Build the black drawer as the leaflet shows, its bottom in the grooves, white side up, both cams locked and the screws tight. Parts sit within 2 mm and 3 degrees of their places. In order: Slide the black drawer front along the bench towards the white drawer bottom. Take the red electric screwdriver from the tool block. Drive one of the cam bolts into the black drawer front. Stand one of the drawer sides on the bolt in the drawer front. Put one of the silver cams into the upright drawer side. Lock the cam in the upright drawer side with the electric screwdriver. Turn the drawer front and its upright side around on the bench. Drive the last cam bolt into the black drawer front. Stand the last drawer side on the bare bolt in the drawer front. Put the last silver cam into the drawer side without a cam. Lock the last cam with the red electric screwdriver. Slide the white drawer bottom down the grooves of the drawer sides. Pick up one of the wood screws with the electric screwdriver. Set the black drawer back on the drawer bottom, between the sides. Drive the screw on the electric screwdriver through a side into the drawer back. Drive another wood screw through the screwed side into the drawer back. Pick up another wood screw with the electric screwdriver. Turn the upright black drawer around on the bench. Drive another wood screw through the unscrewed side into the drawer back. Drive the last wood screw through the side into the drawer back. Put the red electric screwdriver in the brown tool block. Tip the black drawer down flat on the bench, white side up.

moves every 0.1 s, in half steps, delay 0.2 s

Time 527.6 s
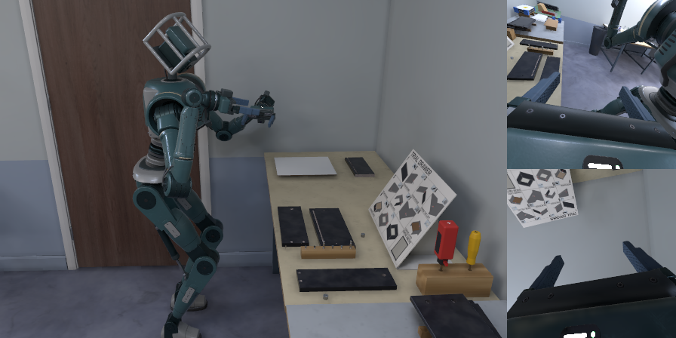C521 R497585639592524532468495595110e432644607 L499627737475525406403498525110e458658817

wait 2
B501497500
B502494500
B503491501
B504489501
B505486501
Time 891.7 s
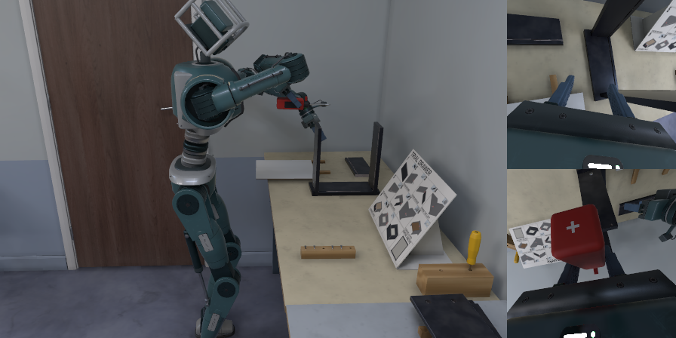C521 R543598704567574501499500600042e531550633 L578646745550577460468474409053e486588804

L521438443462494495500
L523438449460492496500
L523436452460492496500
L523434459462490495500
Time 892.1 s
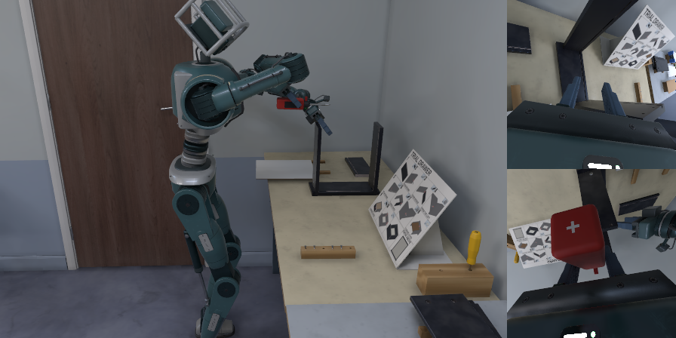C521 R543598704567574501499500600042e531550633 L582634732555561443470451418040e489590802

L522436465463490497500
L524438471464490498500
L525438477463488499500
L526438484463486499500
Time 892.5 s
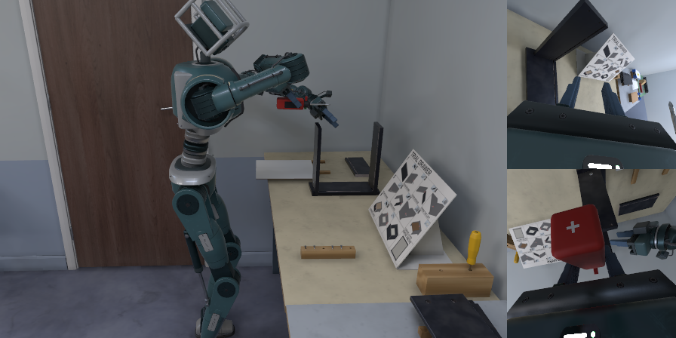C521 R543598704567574501499500600042e531550633 L587620723560542432473431433040e491592801

L525442490464486498500
L524442495464484498500
L524444500464484501500
L525448504465484503500
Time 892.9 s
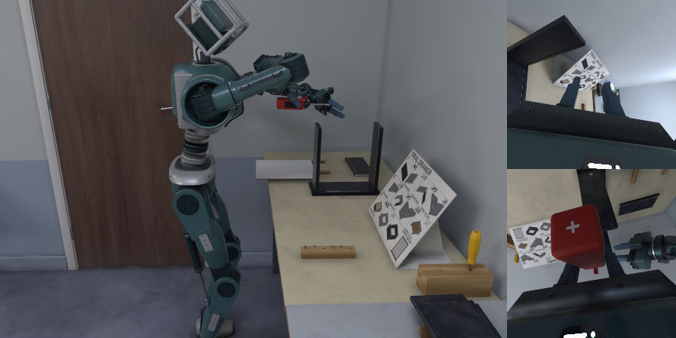C521 R543598704567574501499500600042e531550633 L593607720567523430479415451040e492593800

L524454510465484503500
L523458515465482503500
L522464521466482504500
L523466525467482506500
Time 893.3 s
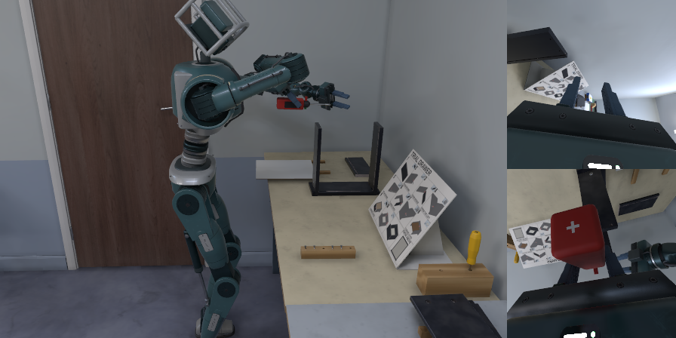C521 R543598704567574501499500600042e531550633 L598596721575507434485405473040e493593799

L524472530467480506500
L521474534469480507500
L518482536470480509500
L518488539468480510500
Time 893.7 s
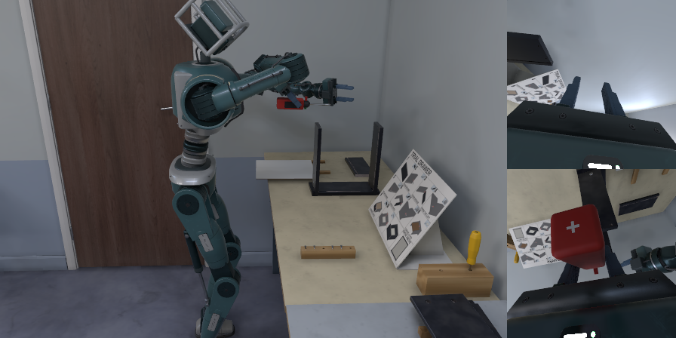C521 R543598704567574501499500600042e531550633 L603589727584495445491400496040e494588800

L517494542468480510500
L517498545468480510500
L515502546469480512500
L511510546470480514500
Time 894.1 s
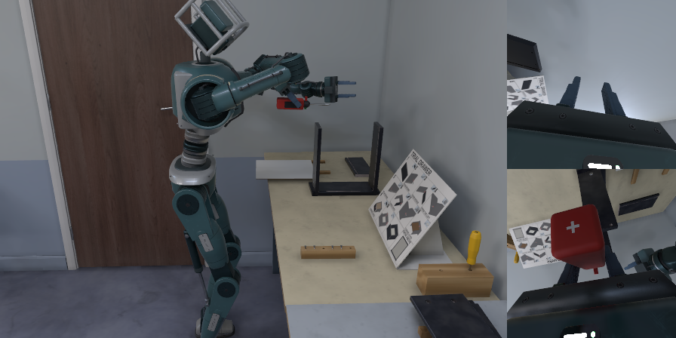C521 R543598704567574501499500600042e531550633 L607587735591490460498402518040e494587800

L509514547470480514500
L506520547470482514500
L505524545472482515500
L501528546470482516500
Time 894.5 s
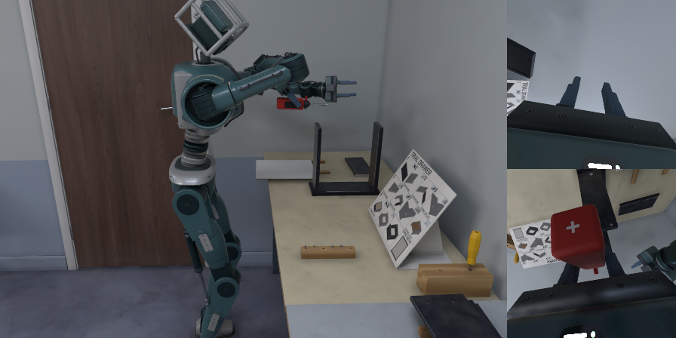C521 R543598704567574501499500600042e531550633 L609589746597492475503408540040e493587801

L500532544470482516500
L496540547471482518500
L493544546471482518500
L491546543471482518500
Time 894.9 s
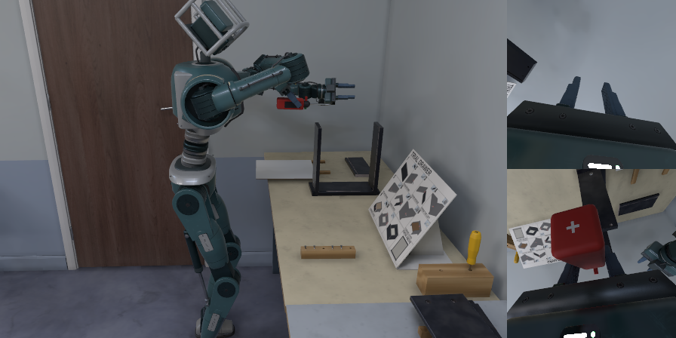C521 R543598704567574501499500600042e531550633 L609595755599500489507420560040e491587802

L488548538472484520500
L485552538472484520500
L481556535471484521500
L479558532471486521500e487494506
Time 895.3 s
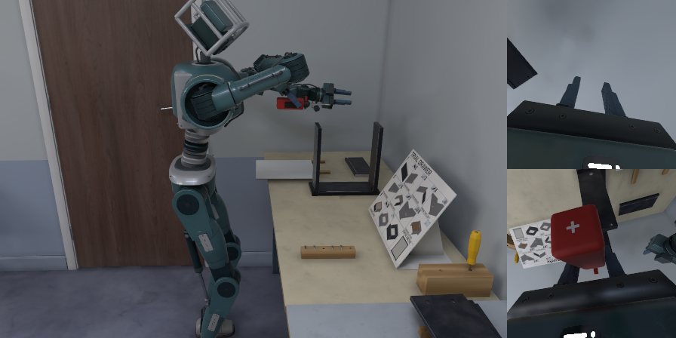C521 R543598704567574501499500600042e531550633 L607606764599513500509436576040e488588803

L475562530471486521500
L472562527471486521500
L470564524471488521500
L466564521471490521500
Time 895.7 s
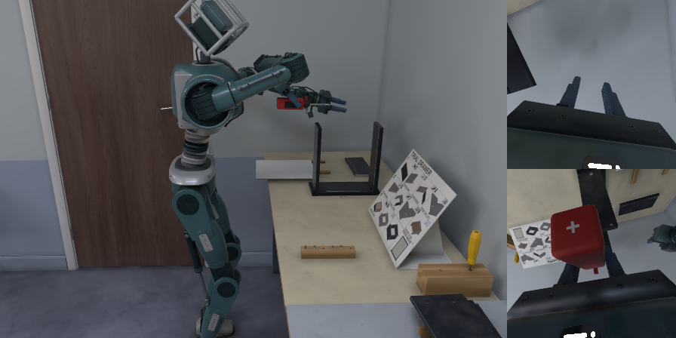C521 R543598704567574501499500600042e531550633 L603618771596529506508456589040e485587804

L465564520471490521500
L462564515468490520500
L459562512468490520500
L456564507468490520500
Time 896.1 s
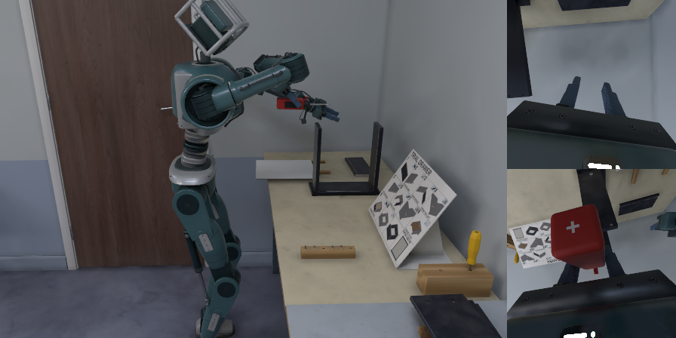C521 R543598704567574501499500600042e531550633 L596632776590544505506478597040e481588806

L453562503469492519500
L451562500469492519500
L448562500467492519500
L449558497465492517500
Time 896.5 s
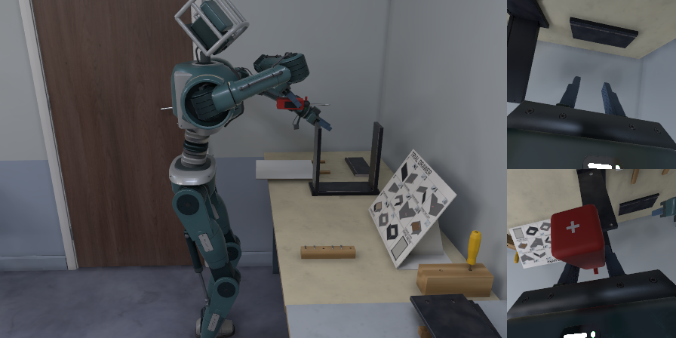C521 R543598704567574501499500600042e531550633 L586646777582557499500502600040e476587807

L446556496465494517500
L444552493465494517500
L444548490466494514500
L440546488465496513500
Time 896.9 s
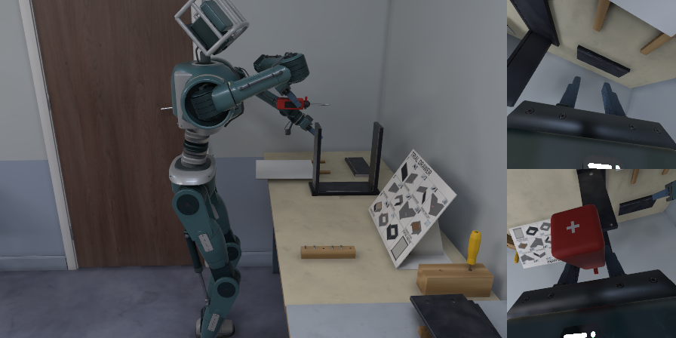C521 R543598704567574501499500600042e531550633 L575658777574566487493527596040e472587809

L441544485465496513500
L456530490474496508500e495484503
L473518492483498504500e503488500
Re499500498 L481512491487498502500e510484500
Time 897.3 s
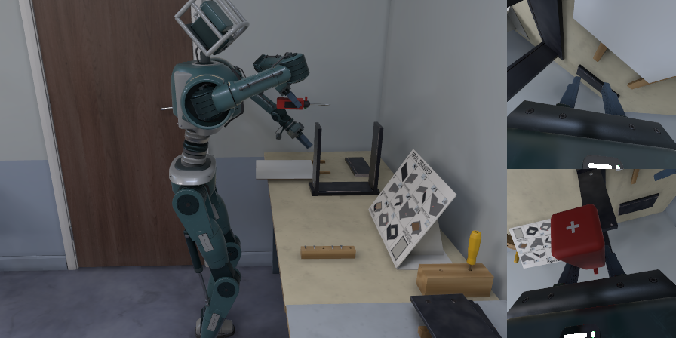C521 R543598704567574501499500600042e531550633 L563668774569567473487549586040e469585809

L480512492488498504500e517480500
L479510495488498504500e517476500
L478512496488498504500e512486499
L467518494482496503500e503494500
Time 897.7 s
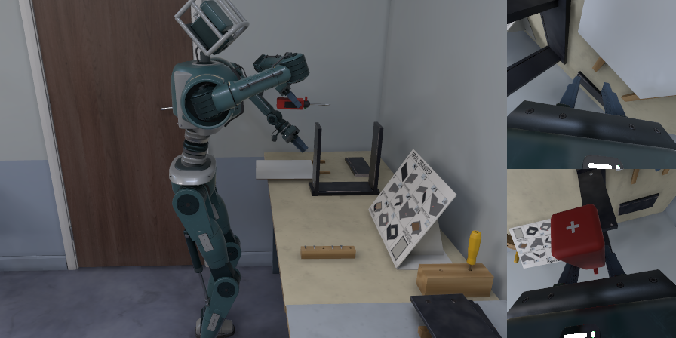C521 R543599704567574501499500600042e531550633 L559670773568566467485556581040e471581809

L450524491472496505500e491502501
L437524491465494505500e482506503
L431520492462494502500e477514502
L429516494463494499500e477514502
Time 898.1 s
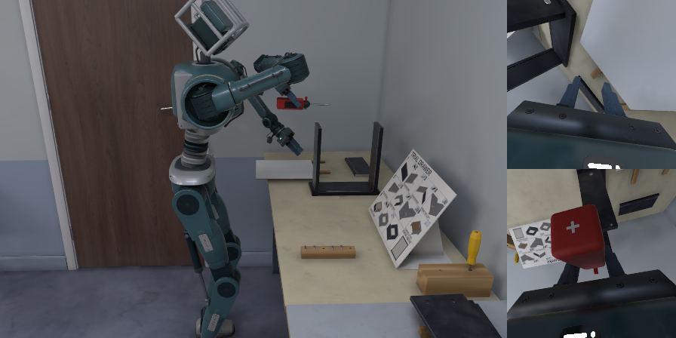C521 R543599704567574501499500600042e531550633 L551674772567561458481569570040e470581809

L429512496462494498500e478516501
L430506501462492495500e483516500
L425502504464490491500e484520499
L423496508466488487500e484518499
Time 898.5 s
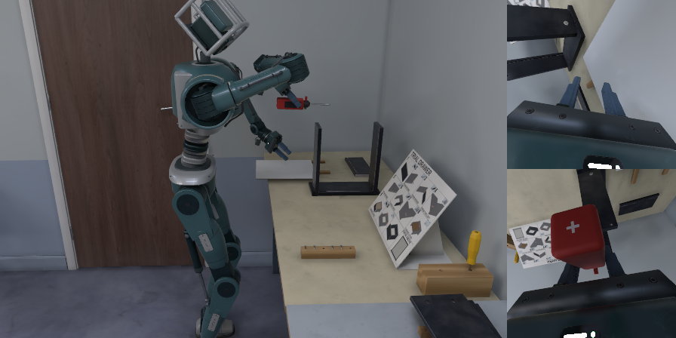C521 R543599704567574501499500600042e531550633 L536677771569547446478585547040e465584810

L416492513468488486500e489522498
L412486518468488483500e490526497
L406482522471486479500e489534495
L402480525472484478500e493540493
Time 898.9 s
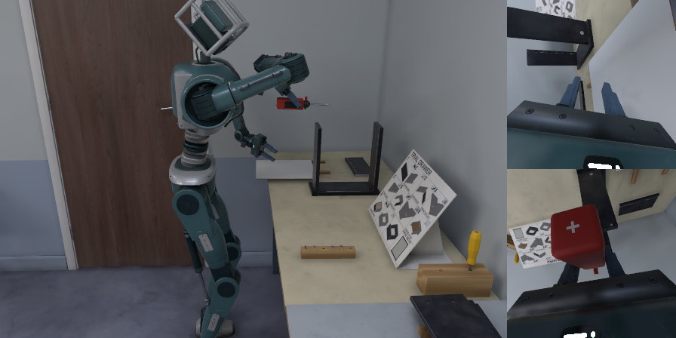C521 R543598704567574501499500600042e531550633 L518676773577527442484596523040e462588810

L402478528474482477500e490550490
L426482520482488481500e489540491
L463492509490494490500
hold
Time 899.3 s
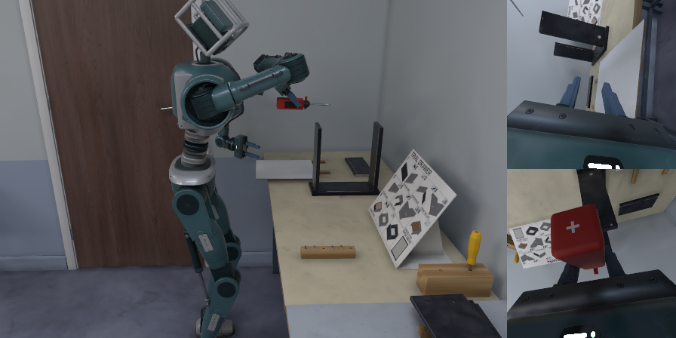C521 R543598704567574501499500600042e531550633 L498673778586504449497600502040e460597808

L500500500
hold
hold
L500506500
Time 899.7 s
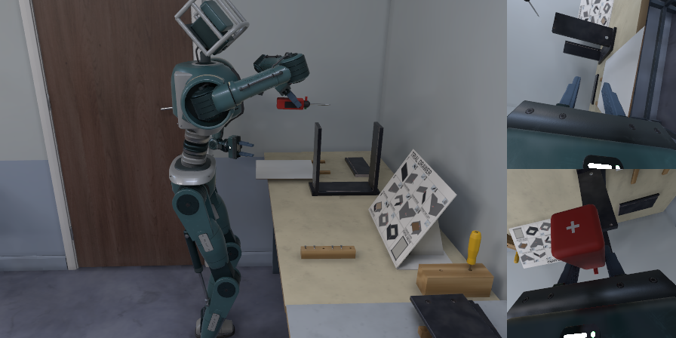C521 R543598704567574501499500600042e531550633 L496672779587500450500600500040e460598808

L494538499
L487574499
L486592498
L492586496
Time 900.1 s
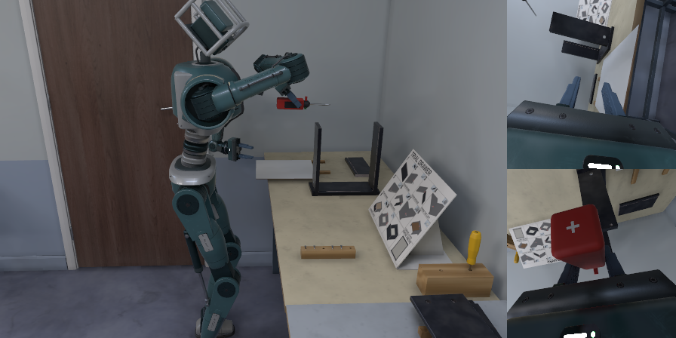C521 R543598704567574501499500600042e531550633 L495680779586500450500600500040e461606805

L509562489e491558467
L526534482501500502500
L535514480
L535504477
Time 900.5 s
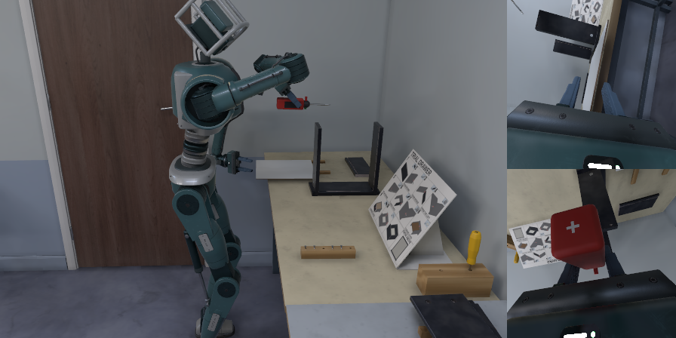C521 R543598704567574501499500600042e531550633 L496693777586500449500600500040e460619798

L534500479
L530500484
L519500489
L508500494
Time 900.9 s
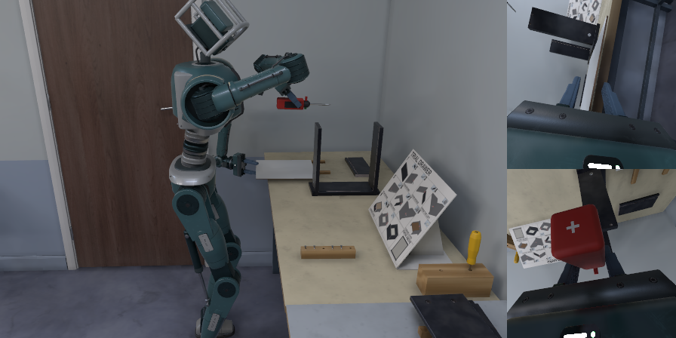C521 R543598704567574501499500600042e531550633 L503694772586500449500600500040e463619798

hold
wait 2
L500502500500500500460
L500504500
L500504500
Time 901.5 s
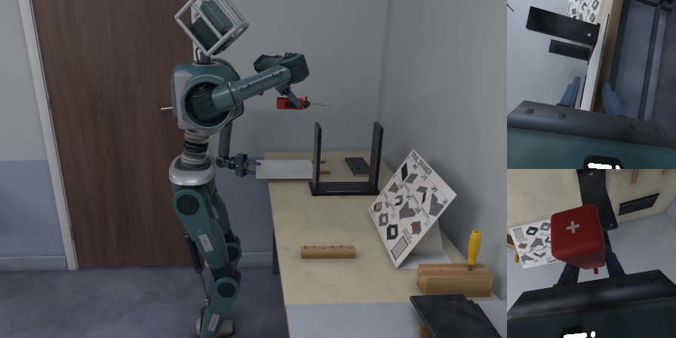C521 R543598704567574501499500600042e531550633 L505694772586500449500600500040e463619798

hold
hold
hold
hold
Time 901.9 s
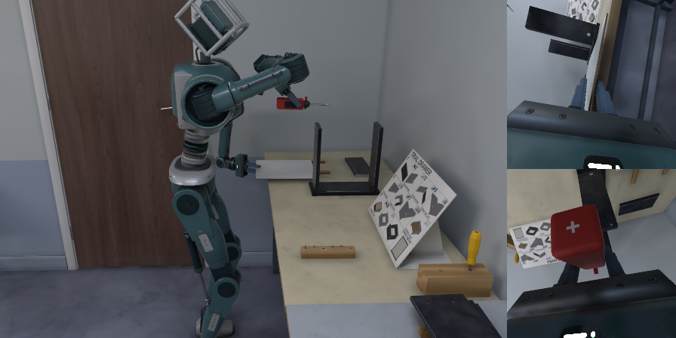C521 R543598704567574501499500600042e531550633 L505694772586500449500600500009e463619797

hold
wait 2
L498502501
hold
L498500501
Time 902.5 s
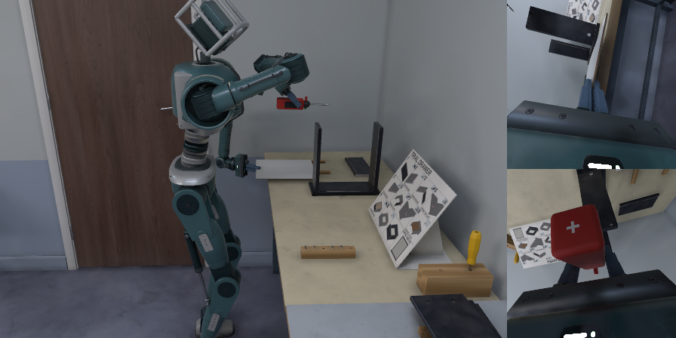C521 R543598704567574501499500600042e531550633 L505694772586500449500600500002e463619797

hold
hold
L500472500500500500500
L500442500
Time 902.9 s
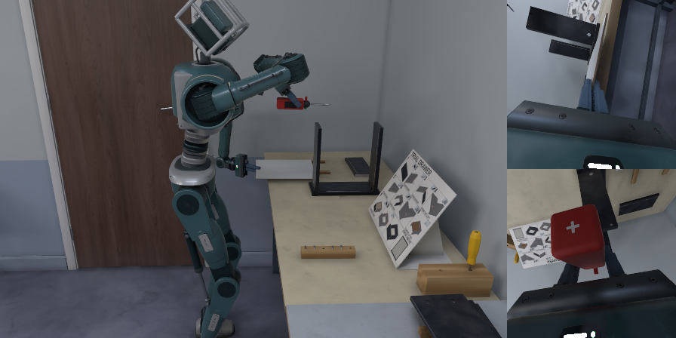C521 R543598704567574501499500600042e531550633 L504694772586500449500600500002e463619797

L503424500
L502426499
L502428499
L500434500
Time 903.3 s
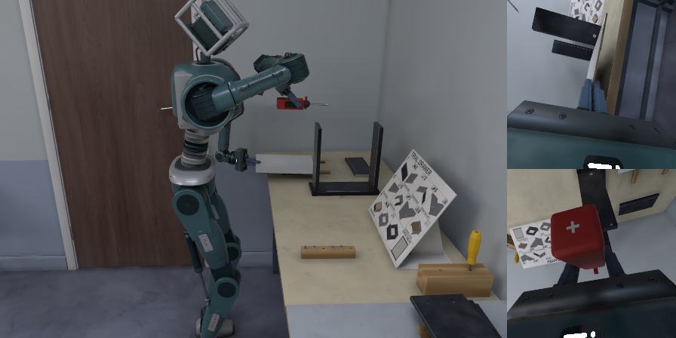C521 R543598704567574501499500600042e531550633 L504683772586501450499600500002e462606805

L500456500
L500482500
hold
hold
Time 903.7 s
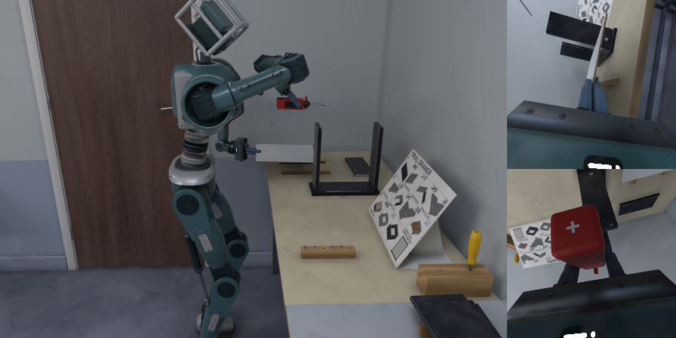C521 R543598704567574501499500600042e531550633 L504672772586501449499600500002e460597808

hold
B504500500
L500500500500500497500 B516501500
L502500499 B532503500
B545504500
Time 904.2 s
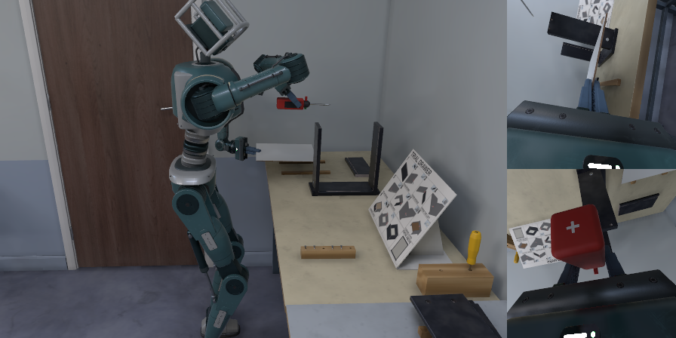C521 R544598704567574501499500600042e533550633 L505672772586500449500600500002e462597808

B549504500
B544503500
B530502500
B513501500
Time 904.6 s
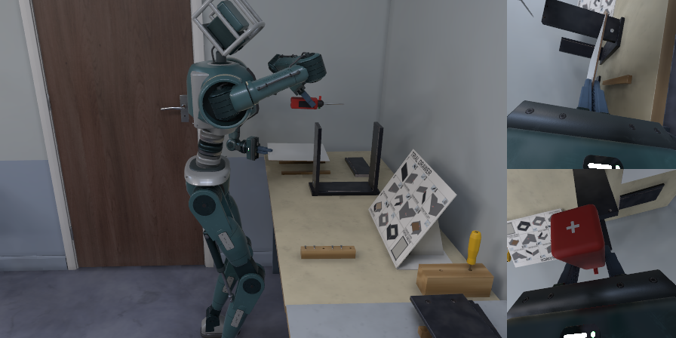C521 R563599706567574500499500600042e552550635 L524672774586500449499600500002e481597810

hold
hold
hold
hold
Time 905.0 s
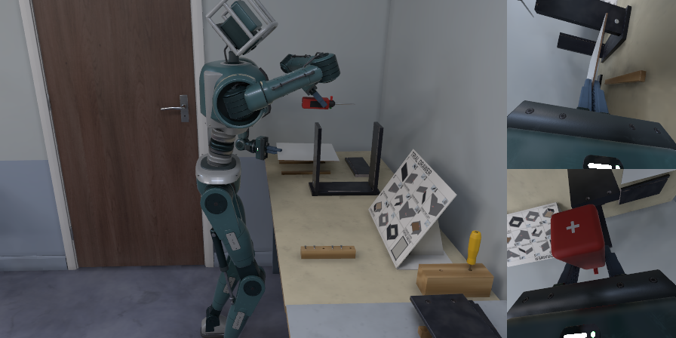C521 R568598707567574501499500600042e555550636 L529672774586500449500600500002e484597810

hold
hold
hold
hold
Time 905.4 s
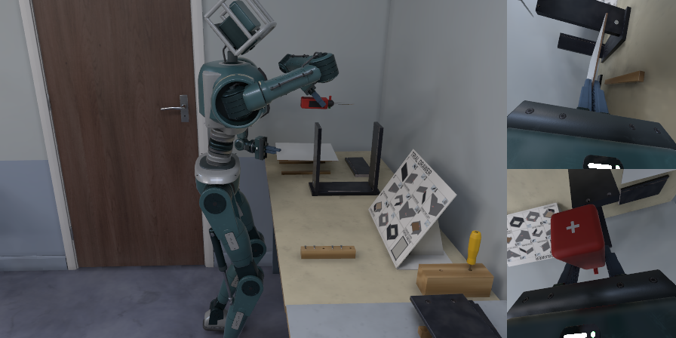C521 R568598707567574501499500600042e555550636 L529672774586500449500600500002e484597810

R499474474510512503500e498478470 L525458494498508490500
R496450446522522507500e492458440 L549416490496514481500
R496440432526526509500e493464421 L561394486497516475500
R499444432526526509500e493478424 L560396485497516475500
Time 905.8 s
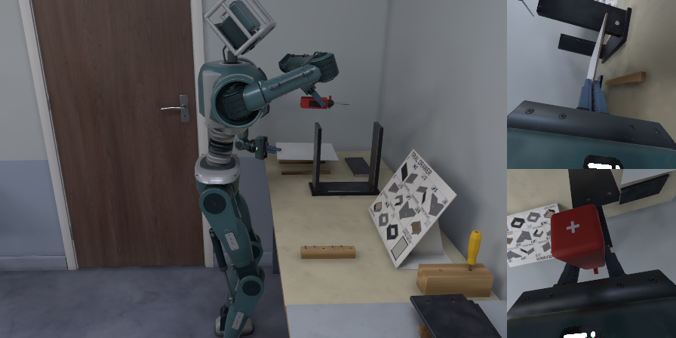C521 R568595703566575500505495600042e555546629 L533667774584496446504600499002e484592812

R498446435526528509500e485470423 L557396484496518473500
R498448438524528510500e479468422 L552398480498518472500
R497450436524528510500e479480425 L549396475498518470500
R497452433526528509500 L548394471498518470500
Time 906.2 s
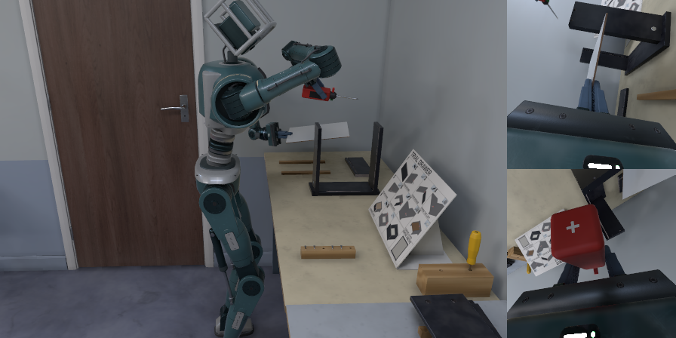C521 R568584689562579503525477594042e552540613 L545645770575482436520598495002e482582813

R498456435526528509500 L545394466500520468500
R499458437526526509500 L538398463500520468500
R499462437526526509500 L533402460500520466500
R497464436523528508500 L529408458503518466500
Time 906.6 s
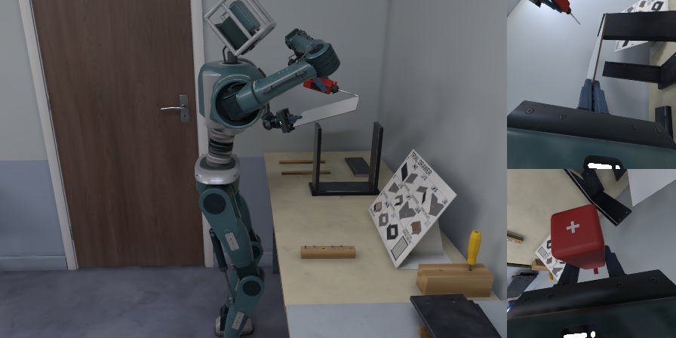C521 R567574676557582506545462581042e548540597 L554623764559468426540591491002e480578813

R497466436523528508500 L528414456503518466500
R498468438526526509500 L522418455503520466500
R499472437526526509500 L517426454504520468500
R499474437526528509500e462514439 L515432455506518467500
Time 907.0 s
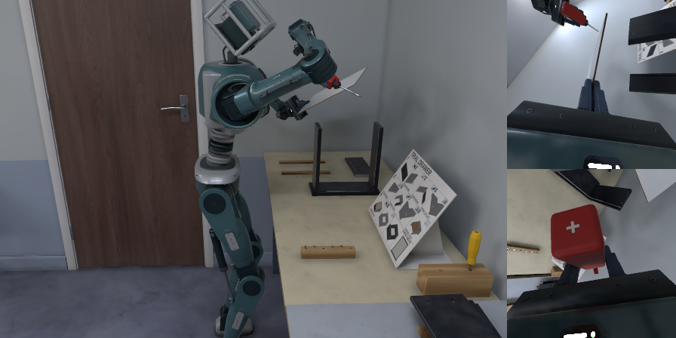C521 R567567662554584511562452563042e542543582 L560604755538458418559580486002e483579813

R498476438526528509500e460516440 L514436454506516467500
R498478438526528509500e460520443 L511440453506518467500
R498482438526526509500e460526447 L509448454507518468500
R499482437526526509500e456526448 L509452454509518467500
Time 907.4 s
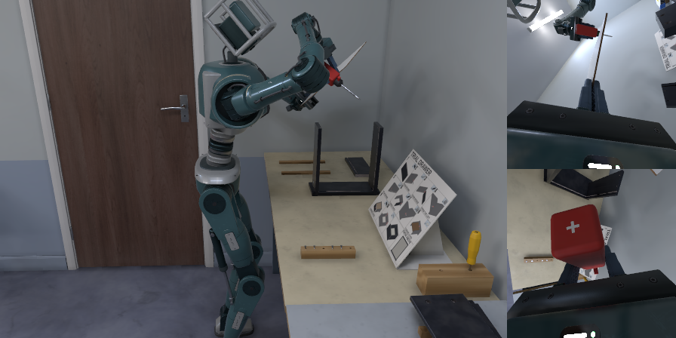C521 R567562649551584517575447539042e534547570 L563589745516456411574565481002e490583812

R499486440526526509500 L508456455507516468500
R498488438526528509500 L507460454506516467500
R499490437524528510500 L507466454509516467500
R499492437524526510500 L506468457510518469500
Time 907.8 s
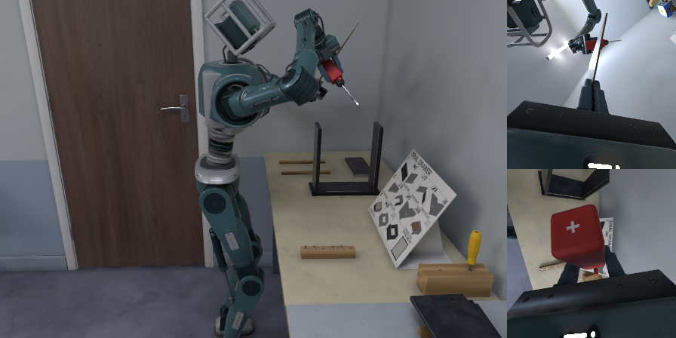C521 R566559635549584523584447513042e525553559 L565580735493462408584547474002e500586810

R501496438525526507500 L506470459510518469500
R499498440525526507500 L506474459508516470500e555496478
R499500437526528509500 L508478460508514470500
R499502437526528509500 L510480461511514470500
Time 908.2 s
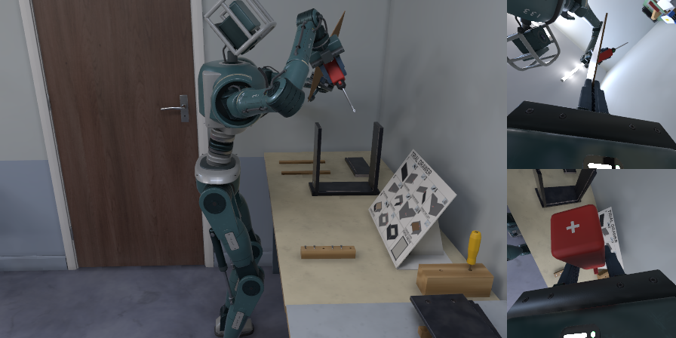C521 R566558622549582528587453486042e514560551 L566573726472474407589528465002e513587805

R499504437526526509500 L510482461511516470500
R499508437526526509500 L511484463511516470500
R501510438525526507500 L510486466511516470500
R501514438525528507500 L511488468510514469500
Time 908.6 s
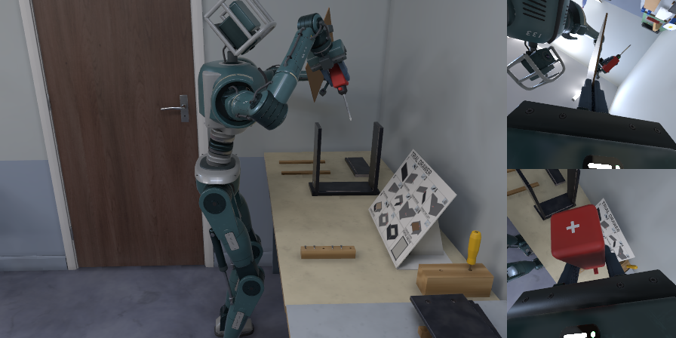C521 R566559608550580534584464461042e502567546 L568570717457490410589512456002e526585799

R499514437526528509500 L511490468511514470500
R499518437526526509500 L514490468512514469500
R499520437526526509500 L516490471512516469500
R499522437526528509500 L516490474514514471500
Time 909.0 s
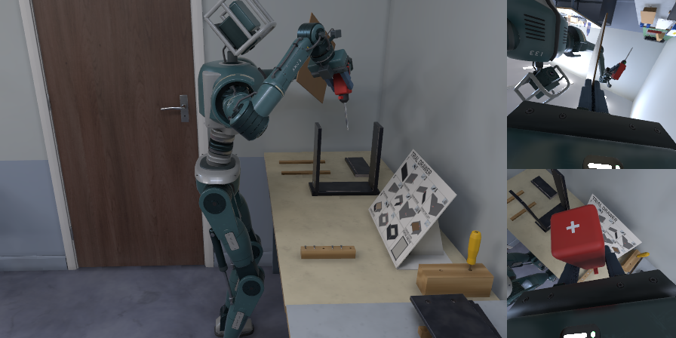C521 R566562595553576538576478439042e489572544 L571568710447510416585496447002e536580790

R501524438526528509500 L516492474514514471500
R500524441523524508500 L517492476514514471500
R501514463515514504500 L518492477514514471500
R501504487506506501500 L521492481512512469500
